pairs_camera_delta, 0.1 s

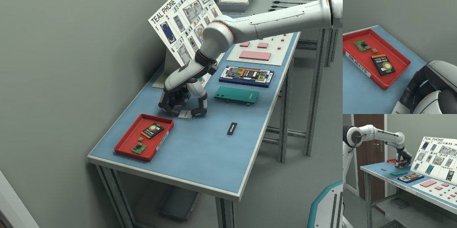R 47 7 1126, 16 84 52, -96 2 27, 20, tips 24 37 155, 24 96 156, 9 62 102, -14 57 91, -30 55 82. Base. Camera 710, -15 -77 -63

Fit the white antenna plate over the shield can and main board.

position x=+0 y=+1 z=+0 rotation rx=+0.0 ry=+0.1 rz=-0.1 grip=-16 thumb thumb_x=+0 thumb_y=+6 thumb_z=-2 index index_x=+0 index_y=-6 index_z=-2 middle middle_x=+0 middle_y=+0 middle_z=-4 ring ring_x=+0 ring_y=+0 ring_z=-4 little little_x=+1 little_y=+1 little_z=-3 | base forward=+0 left=+0 turn_left=+0.0
